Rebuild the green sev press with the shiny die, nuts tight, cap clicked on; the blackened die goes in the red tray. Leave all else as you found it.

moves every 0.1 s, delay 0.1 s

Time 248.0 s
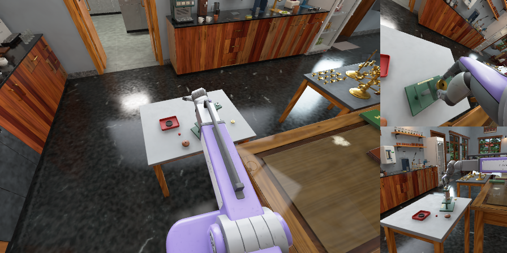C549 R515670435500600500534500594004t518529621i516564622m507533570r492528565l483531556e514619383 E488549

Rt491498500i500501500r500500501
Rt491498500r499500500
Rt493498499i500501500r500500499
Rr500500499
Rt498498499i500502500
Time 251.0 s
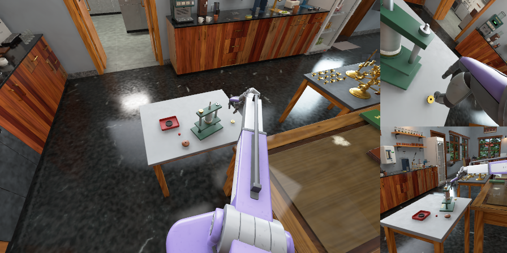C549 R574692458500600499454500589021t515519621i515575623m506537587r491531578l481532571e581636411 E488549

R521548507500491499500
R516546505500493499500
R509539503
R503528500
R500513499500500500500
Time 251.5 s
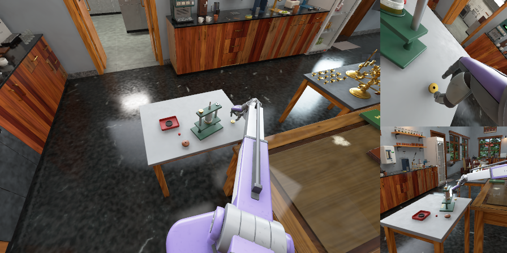C549 R582715462500600500444500583021t515519621i515575623m506537587r491531578l481532571e592657418 E488549

R500504499
hold
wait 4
R499498499
hold
hold
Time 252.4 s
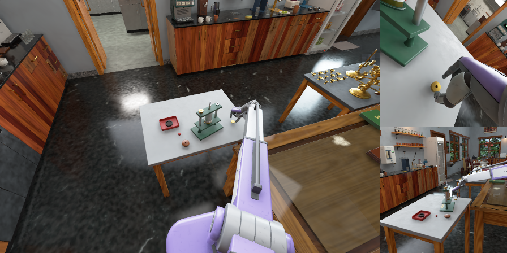C549 R582717462500600500444500583021t515519621i515575623m506537587r491531578l481532571e592660418 E488549

hold
R500505499t500503501i500496500
R499510498t500505501i500495500
R499513498t500505500i500495500
R499513499t500505500i500494500
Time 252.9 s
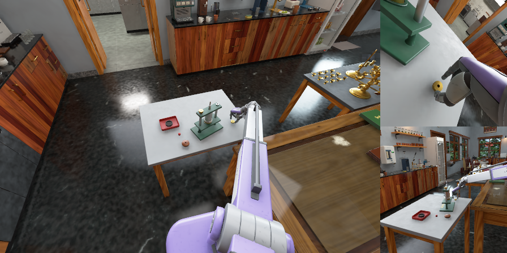C549 R582720461500600500444500583016t515523622i515571623m506537587r491531578l481532571e592662418 E488549

R500509499t500505500i500494500
Ri500494499
Rt500501500i500499500
Rt500505498i501494499m500499499r500500498l501500499
Rt501511496i502489498m501498496r500499496l501499496
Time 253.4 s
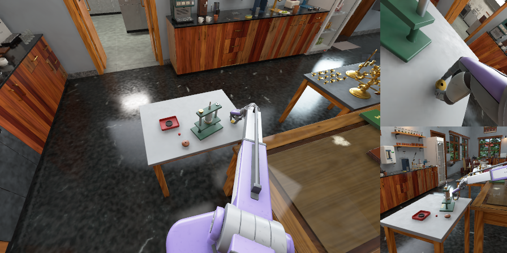C549 R582723461500600500444500583010t515526622i515566623m506537587r491531578l482532571e592666418 E488549

Rt501514496i502485497l502499496
Rm501498496r500499496l502499496
Rm500498496r500499496l502500496
Ri502488497m500498496r500499496l501500496
R500494499t501514496m500499496r500499496l501499496
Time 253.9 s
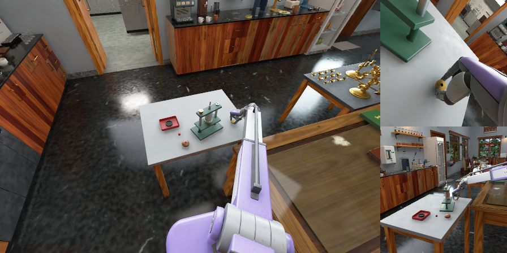C549 R582723461500600500444500583007t515526622i516564622m507534581r492530573l483531564e592666418 E488549

R500485499m500499496r500499496l501499496
R498472499m500499496r500499496l501500496
R495459498m500499496r500499496
R489449497500498500500t502514496m500499496r500499496l500500498
R484445496500497500500m500499496r500500496l500500498
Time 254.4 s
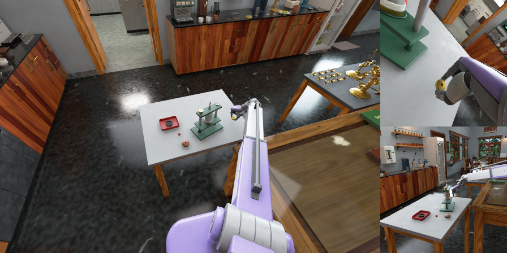C549 R580711461500600500444500583007t515527622i516564622m507532575r492529568l484531558e591657417 E488549

R479446495500495500500
R475447494500495500500m500500497r500500497
R471448494500494500500
R469450493500494501500
R467453493500493501500
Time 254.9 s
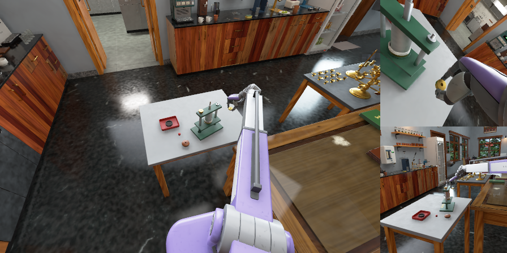C549 R568684459501600500437500577006t515527622i516564622m507532571r492528565l483531556e582633416 E488549

R464454493500493501500
R462457492500493500500
R461461491500492500500
R466470492500493500500
R474483495500495501500
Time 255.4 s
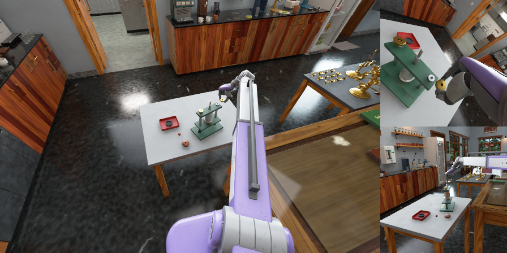C549 R550663455501600500427500569006t515527622i516564622m507532571r492528565l483531556e568614414 E488549

R485499497500497501500
R494511498
R499513498
R501508499
hold
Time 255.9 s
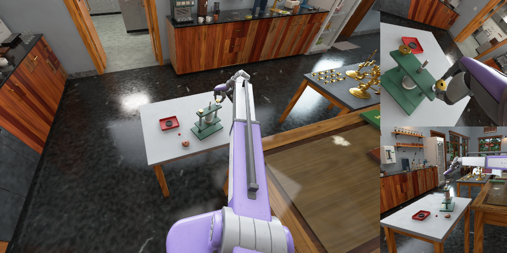C549 R544665454500600500425500566006t515527622i516564622m507532571r492528565l483531556e563614414 E488549

hold
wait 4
R500500499
R500502499
R501503499
R501504499
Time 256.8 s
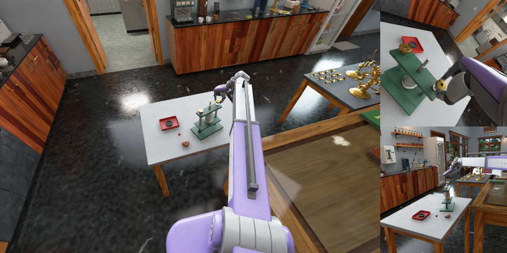C549 R544666454500600500425500566006t515527622i516564622m507532571r492528565l483531556e563615414 E488549

R501505499
R500505499
R500503499
hold
hold
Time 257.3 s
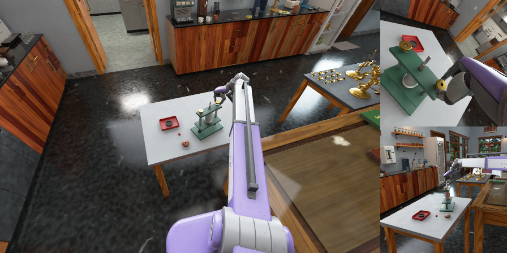C549 R544668454500600500425500566006t515527622i516565622m507532571r492528565l483531556e563618414 E488549

R500499499500514500500
R500499499500529500500
R500499499500536500500
R500499499500537500500t504513496m500501499r500501498
R500499499501537500500
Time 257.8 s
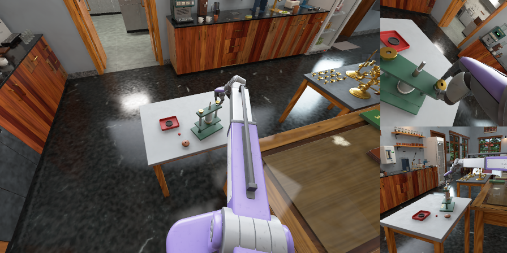C549 R544668454500600499455501589006t514527622i516565623m507532571r492528565l483531556e558618408 E488549

R500499499501538500500
R499499499501537499500
R499499499500535499500t502510497i501490498
R499499499500523500500t500503499i500497499r500500499
R499498499500510500500t500499500i501500500r500500501
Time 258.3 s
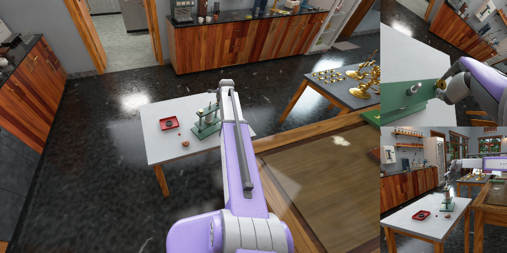C549 R544668454500600500515500599007t515527622i516565623m507533570r492529564l483531556e544618401 E488549

Ri500501500r499500500
R500498499500497499500t501499500r500500499
R500499499500481500500t501499500r500500499
R500499499500463500500t501497500i500502500
R501499499500453500500t500494500i500507500m500500504r500500503l500500503
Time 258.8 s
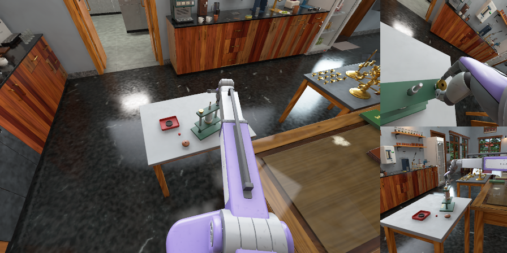C549 R544668454500600499495501600010t515525622i516568623m507533570r492529565l483531556e547617402 E488549

R501499499500450500500i500509500m500501506r499501507l499500508
R501499500500449501500i500506500m500502511r499501505l499500507
R501499500500452501500t500499500i499501500m500501506r499500503l500501509
R501500500500469501500i499499500m499503508r500501503
R500502499500487501500m499502507r500501503l500501506
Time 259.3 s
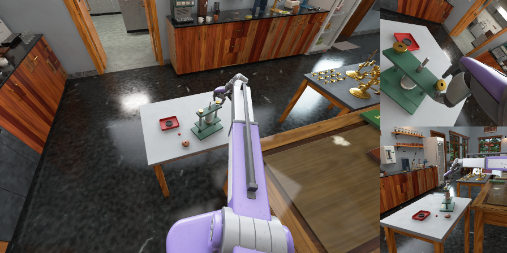C549 R544668454501600500428501570020t515520622i515575623m507534580r492529572l482531565e561617411 E488549

Rm500501505r500501503l500502505
R501500499m500501503r500501503l500501502
Rr500501503l500501502
hold
Rm500500501
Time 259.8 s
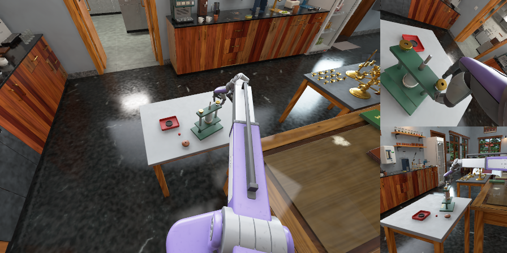C549 R544669454500600500425500566021t515520622i515575623m506536586r492532578l481532570e563618414 E488549

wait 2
R515498499
R529496497
R531497488
R521498478
R503499472i501496500
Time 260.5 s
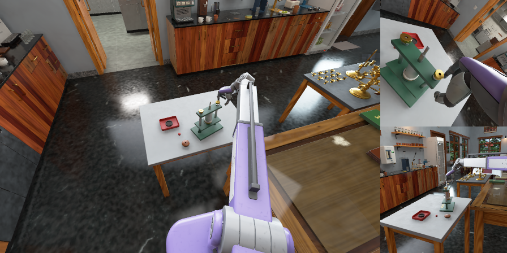C549 R553668453500600500425500566022t515520622i514578623m506536587r492532578l481532570e570618413 E488549

R487499475i502496500
R475500488
R473500504
R482500519i500503500
R496499526i499505500
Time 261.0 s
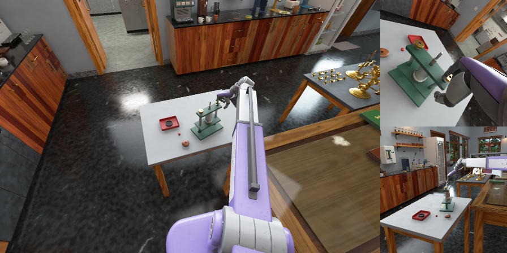C549 R546668447500600500425500566018t515520622i516570622m506536587r492532578l481532570e564618408 E488549

R514499522i498507501
R526500512i497503500
R527500494i498498500
R520499480i499495500
R503499473i501494500
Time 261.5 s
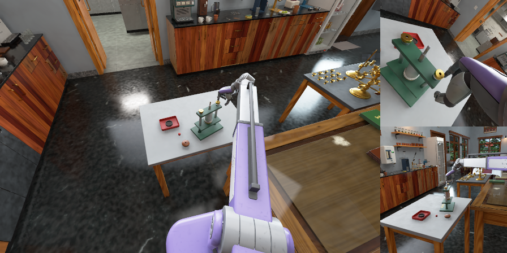C549 R553668453500600500425500566023t515520622i514581623m506536587r492532578l481532570e570618412 E488549

R487499475i501493500
R475499488
R473499504
R482499518i500503500
R496499526i500509500
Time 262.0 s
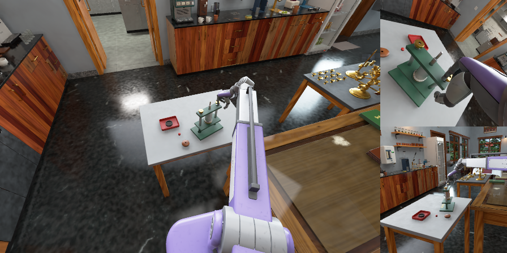C549 R546668446500600500425500566017t515520622i516567622m506536587r492532578l481532570e564618408 E488549

R513500524i499511500
R527500515i498508500
R528500495i498500500
R521499480
R503499472i500495500
